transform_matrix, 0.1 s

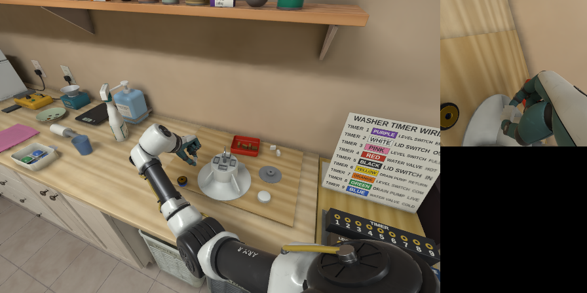R 566 -284 1010, -28 -37 -89, 80 -60 0, 11, tips 15 28 124, 15 64 125, 6 44 66, -10 40 59, -21 40 53. Base. Head -35 40. Camera 64 -51 1537, 62 -44 -65, -57 -82 0
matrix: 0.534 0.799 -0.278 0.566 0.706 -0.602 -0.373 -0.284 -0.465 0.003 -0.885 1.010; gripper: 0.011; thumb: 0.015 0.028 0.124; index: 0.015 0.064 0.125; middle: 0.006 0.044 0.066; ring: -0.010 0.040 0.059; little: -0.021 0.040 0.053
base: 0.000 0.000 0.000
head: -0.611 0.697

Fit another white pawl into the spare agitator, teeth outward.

matrix: 0.618 0.713 -0.330 0.537 0.628 -0.701 -0.339 -0.323 -0.473 0.002 -0.881 1.038; gripper: 0.000; thumb: 0.016 0.039 0.121; index: 0.017 0.053 0.122; middle: 0.006 0.044 0.063; ring: -0.010 0.041 0.057; little: -0.021 0.041 0.051
